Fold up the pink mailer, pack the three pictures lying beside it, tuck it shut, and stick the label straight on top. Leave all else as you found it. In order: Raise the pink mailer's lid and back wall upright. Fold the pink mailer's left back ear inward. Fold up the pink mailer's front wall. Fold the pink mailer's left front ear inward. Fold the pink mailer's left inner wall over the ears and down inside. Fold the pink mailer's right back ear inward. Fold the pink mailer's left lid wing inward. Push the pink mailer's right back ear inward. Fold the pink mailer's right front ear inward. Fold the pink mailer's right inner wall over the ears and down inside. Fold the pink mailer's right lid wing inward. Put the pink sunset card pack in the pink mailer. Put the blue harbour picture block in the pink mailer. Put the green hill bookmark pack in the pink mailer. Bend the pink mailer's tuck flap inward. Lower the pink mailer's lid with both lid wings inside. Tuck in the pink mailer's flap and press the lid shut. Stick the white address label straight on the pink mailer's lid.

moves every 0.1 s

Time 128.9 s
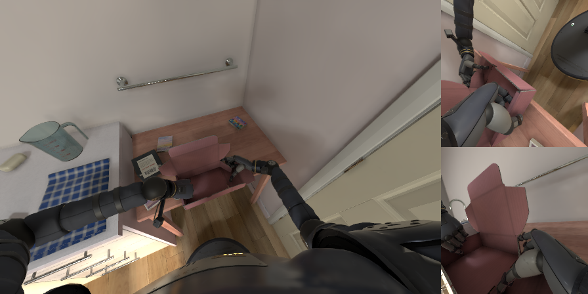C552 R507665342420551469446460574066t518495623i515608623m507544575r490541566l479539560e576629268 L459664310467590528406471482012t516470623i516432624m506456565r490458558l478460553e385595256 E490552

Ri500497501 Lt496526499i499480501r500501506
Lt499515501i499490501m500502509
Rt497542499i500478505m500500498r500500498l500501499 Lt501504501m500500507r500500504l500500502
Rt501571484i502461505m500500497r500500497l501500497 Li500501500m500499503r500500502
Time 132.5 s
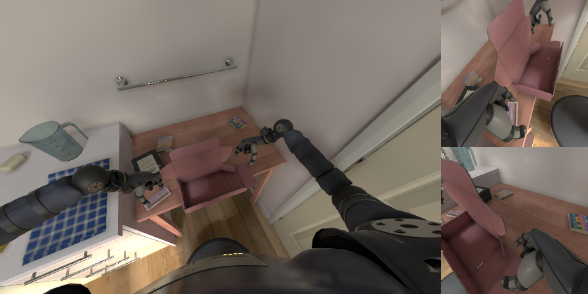C552 R529645348473582449432521570047t515504624i515589625m506544575r490540566l479539560e599610288 L438639301520594471467479408036t515489624i515418625m506456575r490459566l479461559e369577232 E490552

R504492492509487493500 L493501505497487488500
R498493491510487494500 L492501505497487488500
R493496491510486495500 L492501505497487489500
R487499490510486496500 L492501505497487489500
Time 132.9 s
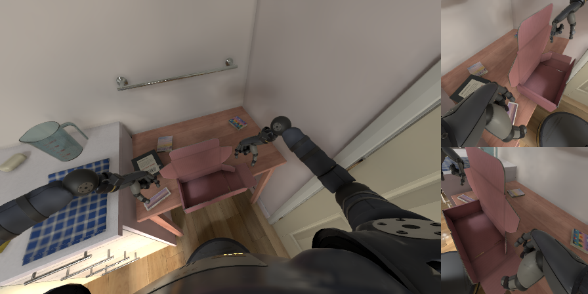C552 R528643345488590458421518559047t515504624i515589625m506544575r490540566l479539560e601608289 L436639302539588473480479404036t515489624i515418625m506456575r490459566l479461559e368574227 E490552

R483501489511487497500 L493501506498488488500
R482501489511487498500 L493501505498488488500
R482501488511486498500 L493501504497487488500
R482501488511486497500 L493501505497487488500
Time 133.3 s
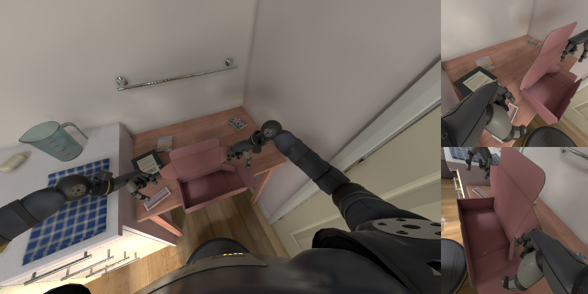C552 R520644339501597475410512542047t515504624i515589625m506544575r490540566l479539560e599609290 L433640305562576481497478403036t515489624i515418625m506456575r490459566l479461559e367572224 E490552

R483501489511487497500 L495503508498487489500
R483501489511487498500 L496504511500487489500
R482501489511486498500 L499504516501487489500
R482502489511486497500 L502505519502486489500
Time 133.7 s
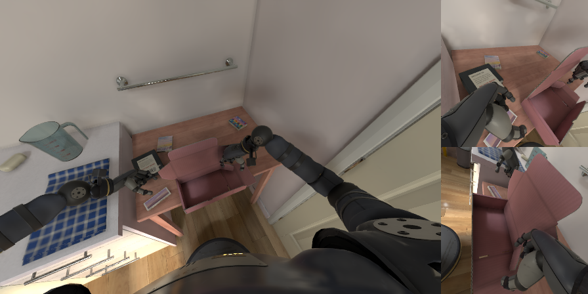C552 R513645335508599493403509524047t515504624i515589625m506544575r490540566l479539560e597610290 L432641312577564495513477403036t515489624i515418625m506456575r490459566l479461559e368574223 E490552

R482503489510487498500 L509504519502490492500
R481504489510486499500 L517502515501496497500
R480506491510485500500 L519500512
R479508492509485502500 L517500508
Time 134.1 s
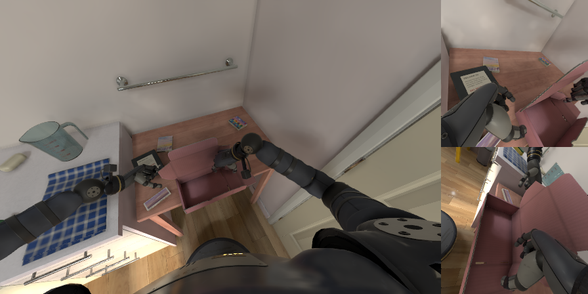C552 R504647331508599510400508503047t515504624i515589625m506544575r490540566l479539560e593612291 L439641319580560501518478404036t515489624i515418625m506456575r490459566l479461559e370581226 E490552

R478510493507485504500 L510500505e502504508
R477513494507485505500
R476517495507485505500
R477521496506485505500
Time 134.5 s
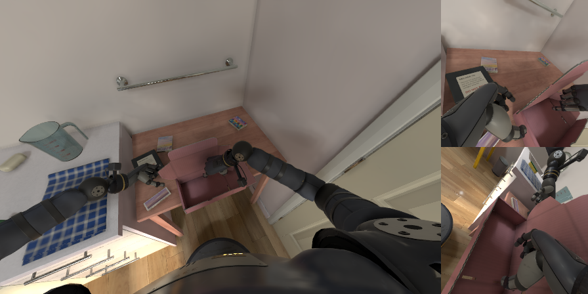C552 R493654329498598521402502480047t515504624i515589625m506544575r490540566l479539560e588615291 L441641319580560501518478404036t515489624i515418625m506456575r490459566l479461559e371582229 E490552

R485529497504490504500
R494537498
R499534499
R501525500
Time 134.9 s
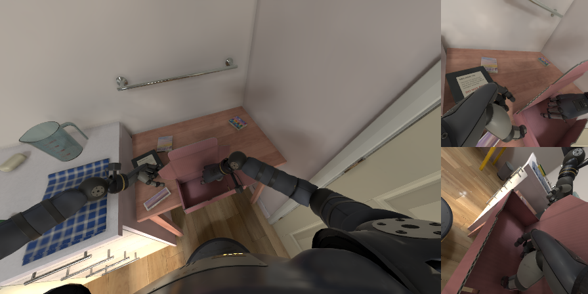C552 R490666328494597523403500475047t515504624i515589625m506544575r490540566l479539560e585618288 L441641319580560501518478404036t515489624i515418625m506456575r490459566l479461559e371582228 E490552

R501517500
R501514500
R502515501500499499500t501502501 L500501501
Ri501503500
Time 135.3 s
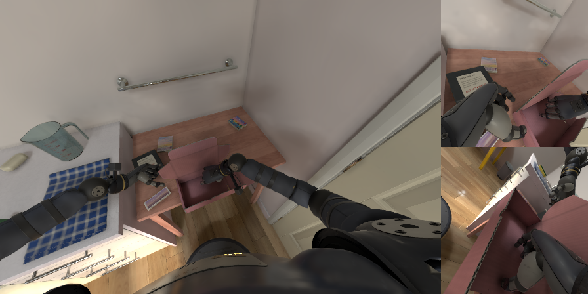C552 R490669329493597525403499474049t514502624i514587625m506544575r490540566l479539560e584619289 L441641320580560501518478404036t515489624i515418625m506456575r490459566l479461559e370582230 E490552

Rt502504501
R503515502
Rt502505500i502504500
Ri502505500
Rt502505501
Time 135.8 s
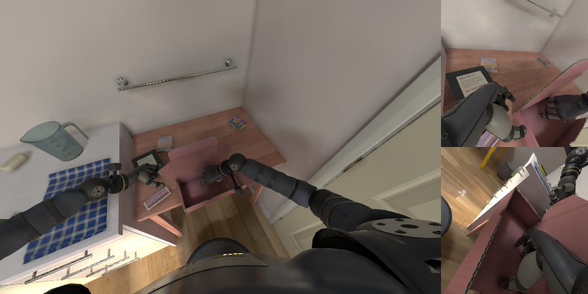C552 R490669329493597525403499474049t514502624i514588625m506544575r490540566l479539560e584618289 L441641320580560501518478404036t515489624i515418625m506456575r490459566l479461559e370582230 E490552

Rt502506501 L498501503
hold
Rt502506501i502505501
L499501503
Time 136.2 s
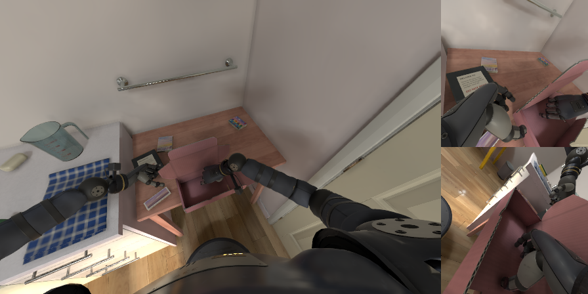C552 R490669329493597525403500474048t515503624i515588625m506544575r490540566l479539560e584618289 L440641320580560501518478404036t515489624i515418625m506456575r490459566l479461559e370582230 E490552

Rt502507501
R501515501i502506500
R501512501
R500510504
R498510510499501499500
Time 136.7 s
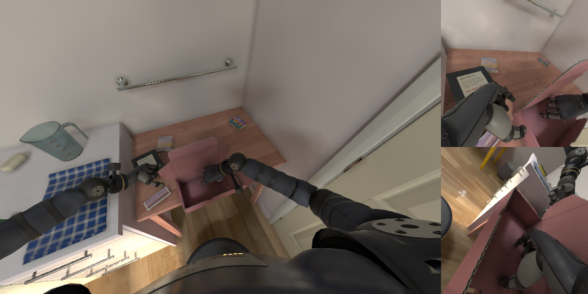C552 R490668329493597524403500474048t516504625i516589626m506544575r490540566l479539560e584618289 L440641320580560501518478404036t515489624i515418625m506456575r490459566l479461559e370582229 E490552

R497511514499502499500
R499514511i500501499
R501516506t498507500
Rt496508500i499499500
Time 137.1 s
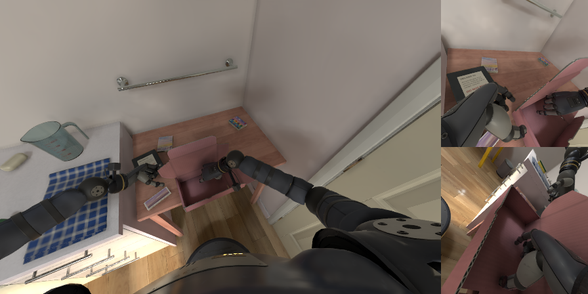C552 R489669332495597524403501476051t519503624i517594625m506544575r490540566l479539560e582618291 L440641320580560501518478404036t515489624i515418625m506456575r490459566l479461559e370582230 E490552

Ri499498500
Rt495509500i499497500
Ri499496500
Rt494509500i499495500 L500502502500499500500
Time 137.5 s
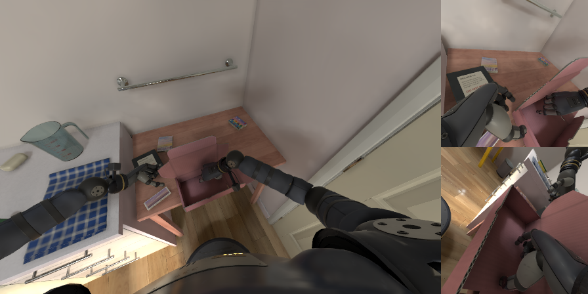C552 R489669332495597524403501476051t518503624i515594625m506544575r490540566l479539560e582618291 L440641320580560501518478404036t515489624i515418625m506456575r490459566l479461559e370582230 E490552

Rt494510500i500494501 L502502496500498500500
Rt493510500i500494501 L504502488500497500500
Rt495511500i501493501 L507502482500496501500
Ri501492501 L511503479501495502500
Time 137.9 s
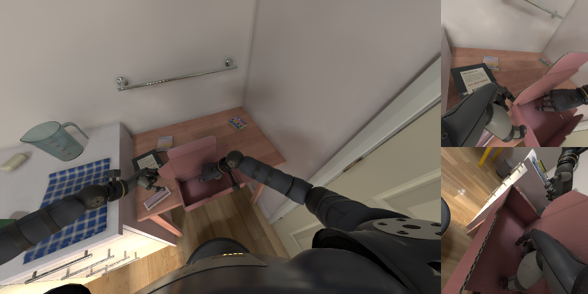C552 R488669332495597524403501476051t516503624i514593625m506544575r490540566l479539560e582618291 L442641314579561505523479405037t515489624i515417625m506456575r490459566l479461559e370580225 E490552

L517504482503494503500
Rt498509501i501492502 L521505487505493505500e518534470
Ri501491501 L523504493507491507500i501504500
Rt499509501 L524504498508489508500i501505500
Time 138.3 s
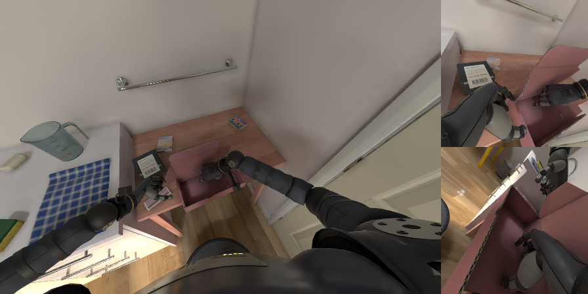C552 R488669332494597524403500476048t513504624i514591625m506544575r490540566l479539560e582618291 L451643308573566519534489407038t515489624i514414625m506456575r490459566l479461559e377593213 E490552

Ri502491501 L525503504508488508500i501506500
Rt500510501i502491501 L525502509508489508500i502507500
Rt501510501i502490501 L522501511506491507500i502507500
Rt501510501 L517501511504494505500
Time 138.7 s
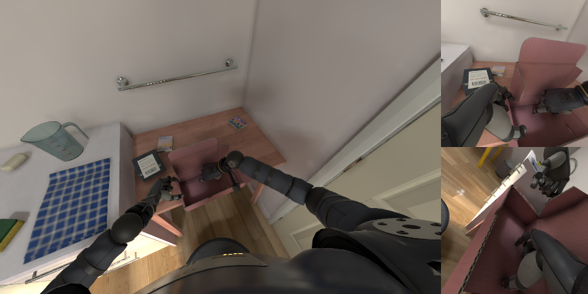C552 R488669333494597524403500476048t514504624i515591625m506544575r490540566l479539560e582618291 L459644310559571538550504414036t515489624i515418625m506456575r490459566l479461559e397613205 E490552

Rt502510501 L510501508502498503500
Ri502489501 L504502505500500501500i501502501
Rt502509501 L502502504i501501501
Rt503509500 Li501500501
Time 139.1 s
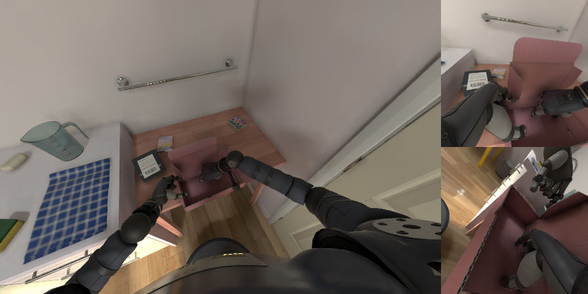C552 R488669333494597525403500476048t514504625i515591625m506544575r490540566l479539560e582618291 L461643312557572541552507415035t515488624i515421626m506456575r490459566l479461559e402617205 E490552

Ri501489500 Li501499500
Rt503510500 Li500498500
Ri501488500 Li500498500
Rt503510501 Li500498500
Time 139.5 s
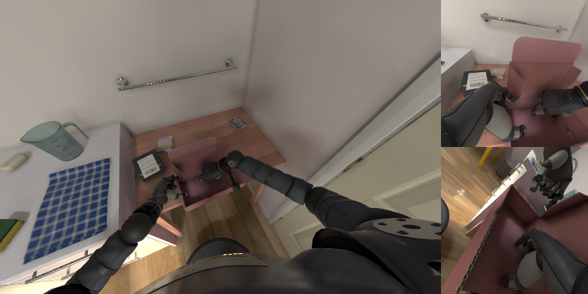C552 R488669333494597525403500476047t515504624i515589625m506544575r490540566l479539560e582618291 L462643312557572541552507415035t515488624i516420626m506456575r490459566l479461559e402617205 E490552

Rt504510501 L499502503t500503500i500495500
Rt504510500 L492501501497503497500t500507500i500489500
L483501498495507495500t500507500i500487499
Rt504509500i502491501 L473499495493510493500i500489499
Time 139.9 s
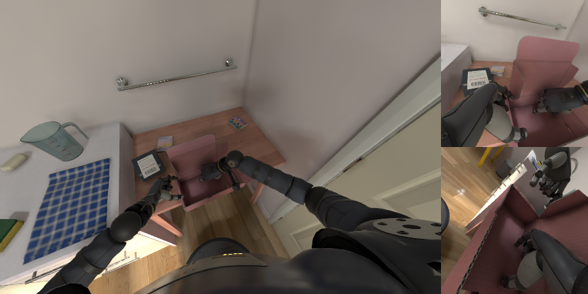C552 R488669333494597525403500476046t515505624i515588625m506544575r490540566l479539560e581618291 L457643310563570533546501411046t515494625i515410625m506456575r490459566l479461559e394611206 E490552

L468499492491511491500i500493499
Ri501492501 L471498484492509492500i499500500
R505515502i501492501 L479498477494508496500i500504501
R505511502i501493501 L493499481497509504500
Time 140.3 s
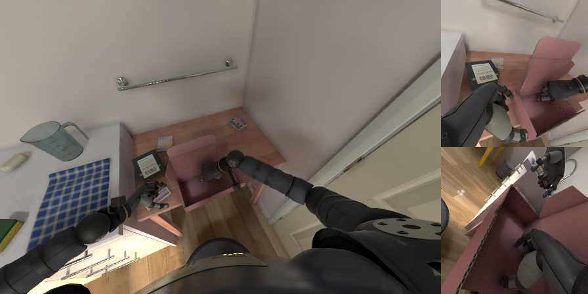C552 R488669333493597525403500475046t516505624i515588626m506544575r490540566l479539560e582618291 L447642300572567517533488406048t515496624i515409625m506456575r490459566l479461559e375587207 E490552

R504503502t503509501 L503500491500511510500i500503500
R503485502 L507501499501512513500
R504466501499502499500t502504500i501494500 L508500500500513514500
R512460500497506498500t498495500i499504499 L508499498500513514500
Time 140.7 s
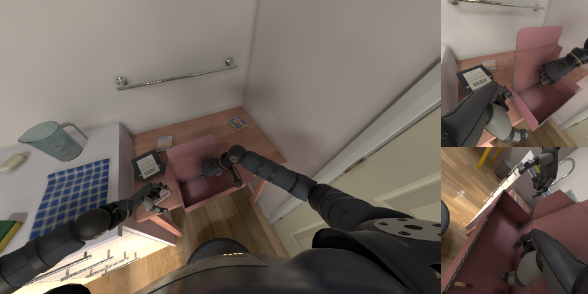C552 R490659332495597523403501478034t518513625i516581626m506544575r490540566l479539560e584616291 L449642297559580504517493402047t515496624i515411625m506456575r490459566l479461559e372583211 E490552

R523467497495510496500t497492499i499507499 L508499498501513513500
R529474498493513495500i499507499 L509499498501512513500
R531479499492515494500i499504500 L509500499501512513500
R528485502491515495500t499498500 L508500500501513513500
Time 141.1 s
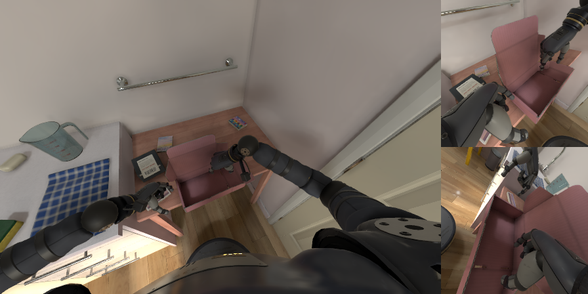C552 R503648331507599512400507498046t516505624i515589626m506544575r490540566l479539560e592612292 L452642296542591496498496400047t515496624i515411625m506456575r490459566l479461559e373586218 E490552

R523489504490514498500i500501500 L508500499501513513500
R519493506489514500500e507499497 L508500499501512513500
R516497507489514501500 L509500500501512513500e506512520
R513499508489513502500 L509501501502513512500
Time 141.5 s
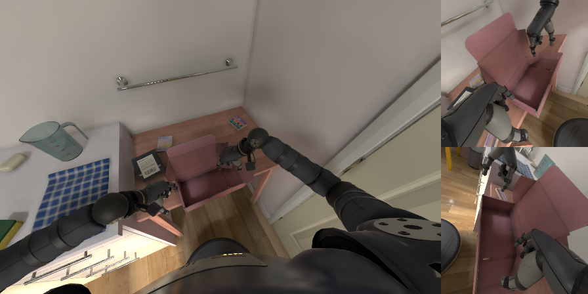C552 R511645334507600494402508518047t515504624i515589625m506544575r490540566l479539560e596611291 L455642296521597491480495402047t515496624i515411625m506456575r490459566l479461559e375592226 E490552

R512500510489513503500 L509501503503514511500
R512501510489513503500 L510502505504514511500
R512500510489513503500 L510502507504514510500
R512500509489513503500 L510503509505515509500
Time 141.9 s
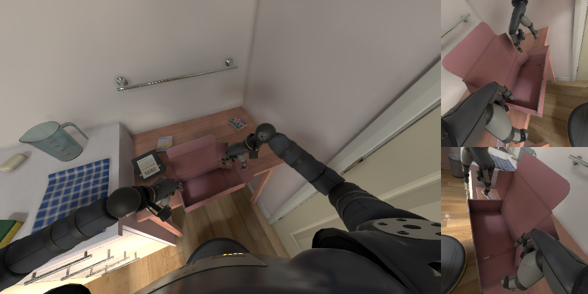C552 R516645338500597476407509536047t515504624i515589625m506544575r490540566l479539560e597610290 L459643299504600494459496409047t515496624i515411625m506456575r490459566l479461559e379597234 E490552

R512501509489513503500 L510503511506515508500
R512501510489514503500 L510503512506515507500
R512501510489514503500 L510503512506515507500
R512501509489513503500 L510503512506515507500
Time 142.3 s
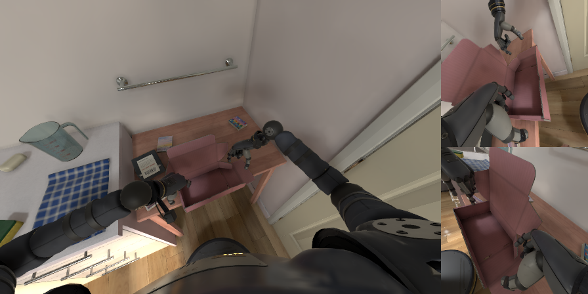C552 R521645341489591461416513553047t515504624i515589625m506544575r490540566l479539560e598610289 L463645305491600503439497420047t515496624i515411625m506456575r490459566l479461559e382600242 E490552

R512501509489513503500 L511504512506515507500
R512501508489513503500 L513507515506516506500
R512501508489513503500 L515511518506516505500
R511502509489513503500 L518521522506514502500
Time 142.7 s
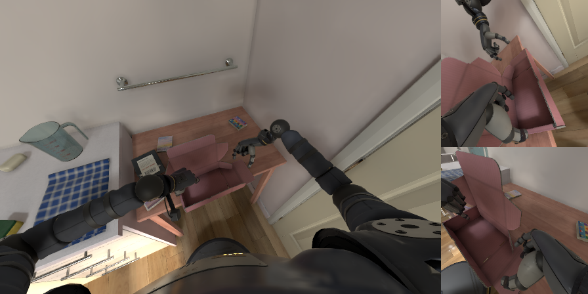C552 R526645345476583449427519566047t515504624i515589625m506544575r490540566l479539560e599610289 L468649313485598515422498437047t515496624i515411625m506456575r490459566l479461559e387602250 E490552

R508504509490513504500 L520531523505512500500
R500510508491513504500 L513538515503507500500
R492516507493512504500 L504541504
R486520506494511504500 L499535499500500499500
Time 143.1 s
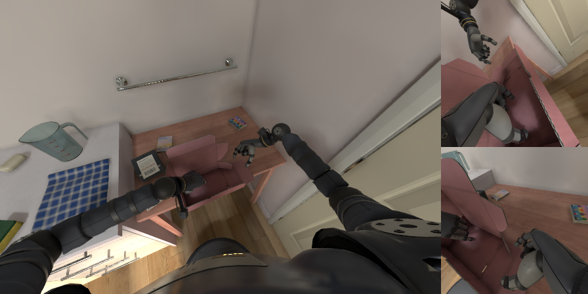C552 R524650348461573445440525576047t515504624i515589625m506544575r490540566l479539560e597612287 L473666318486597520417499444047t515496624i515411625m506456575r490459566l479461559e393607252 E490552

R484522505496509504500 L499525498
R485519505497507504500 L500516500
R489515504498506503500 L499514499
R494509503 L498515499
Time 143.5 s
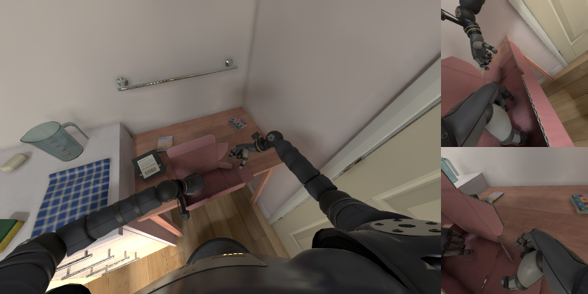C552 R518658350451569446446525581047t515504624i515589625m506544575r490540566l479539560e591616287 L473669319487597521417501444049t513499624i513413625m506456575r490459566l479461559e394609252 E490552

R498504503499501500500 Lt502496501i502498501
Lt503495501i503497501
Lt504494501i503496501
Lt505493501i504495501
Lt505492501
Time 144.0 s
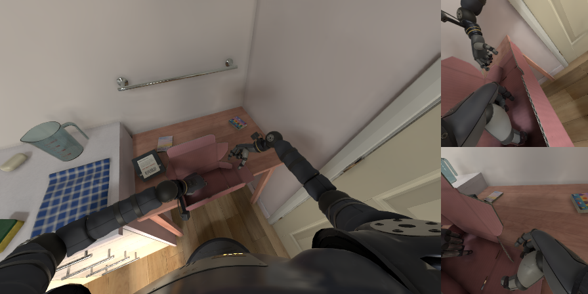C552 R518658351451568446447526581047t515504624i515589625m506544575r490540566l479539560e591616287 L473669319487597521417501444049t513499624i513413626m506456575r490459566l479461559e394610252 E490552

R500501503 Li504495500
R500502504 Lt503494501i502499500
Lt502489501i502508500m500500498r500500498l500500499
Lt502481500i502515499m500500497r500500497l500500497
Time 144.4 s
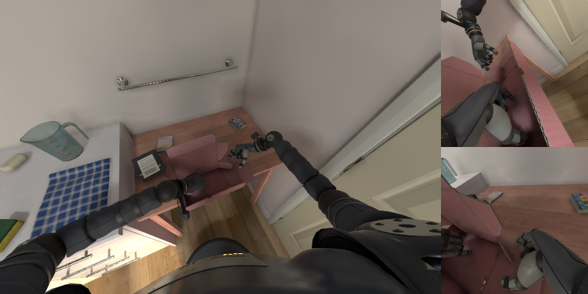C552 R518658351451568446447526581047t515504624i515589625m506544575r490540566l479539560e591616287 L473669319487597521417501444049t513499624i514413625m506456574r490459566l479461559e394610252 E490552

Lt502483500i502513500m500500497
R499500502 Lt502486500i502509500m500500497r500500497
R499500500t500505500i500495500 Lt504491501i502503501m500500497r500500497l501499498
R499501493 Lt504494501i502501501m500500497l501499498
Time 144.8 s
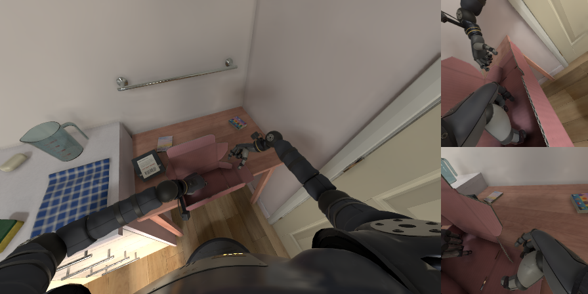C552 R518658351451568446447526580046t515505624i515588625m506544575r490540566l479539560e591616287 L474669319487597521417501444044t511495624i513415625m506456570r490460562l479461556e394610252 E490552

R498501485500501499500i500495500 Lt504497501i502500501m500500497r500500497l500499498
R496500479501502497500t499500500i500499500 Li502499500r500499498
R493500476504503495500t500508500i500492500m500500499r500500499l500500499 Lt504499500i502498500m501500500r500499500l500500501
R490501477508502493500t501519498i501481498m500500497r500500497l500500498 Lm500500502r500500502
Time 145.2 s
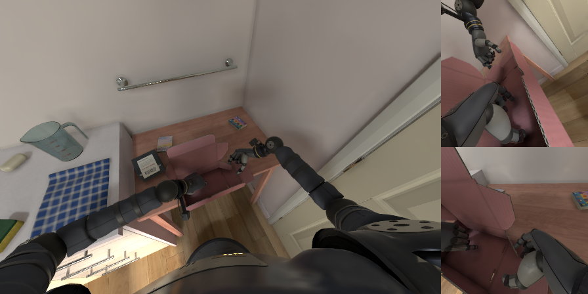C552 R516658342453572450450525583039t515509624i515583625m506544575r490540566l479539560e596618280 L474669319487597521417501444044t511494624i513415625m506456568r490459560l478460554e394610252 E490552

R488502480511502492500t502530495i502471494l500500497 Lm500500503l500501502
R486503485513502492500t500496500i500505500m500500501r500500501l500500501 Lt504500501i502498501r500500502l500501502
R486504488514501492500i499517502m500500502 Lm500500502r500500502
R486506490514501491500i498526503l500500502
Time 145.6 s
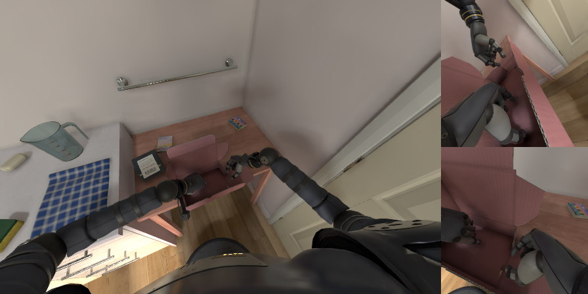C552 R512658334461586467455513588020t515519624i517565623m506544574r490540565l479539559e598619272 L473669320487597522417501444044t511494624i513414625m506456570r490459563l478461557e394610252 E490552

R485508493514501491500i498527502 Li502498500m500500502l501500501
R485511495513501491500i498525500 Lr500500501
R485509496513501492500i499513499
R486507496514500492500i500505499
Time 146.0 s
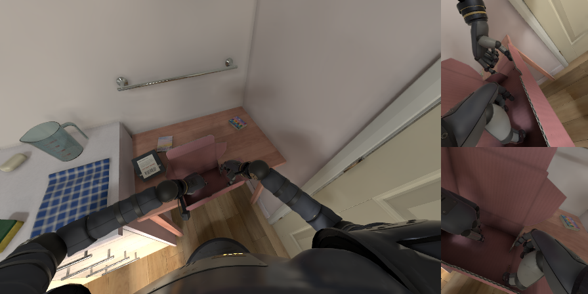C552 R506662331472595487457499590042t515511624i514593625m506544574r490540566l478539560e593624265 L474669319487597521417501444045t510495624i513413625m506456572r490459564l479461558e395610252 E490552

R486507497514500491500i501500500
R486508499514501491500i501497500
R487508501513502492500i501494500
R489506501510501494500i501493500 Ll500500501
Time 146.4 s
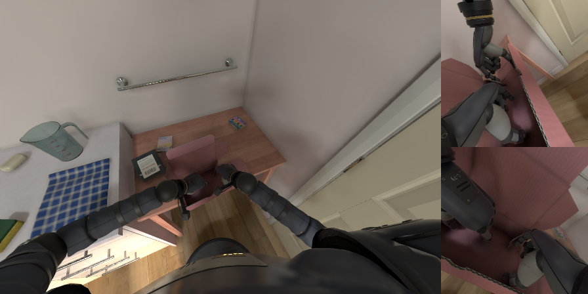C552 R501665330484598509458485589041t515511624i515591625m506544574r490540566l478539560e585628258 L473669319486597521417501444045t510495624i513413625m506456572r490459564l479461558e395610252 E490552

R492504501507501495500i501493501
R496503501i500494501
R498502502501500499500
Ri500497500
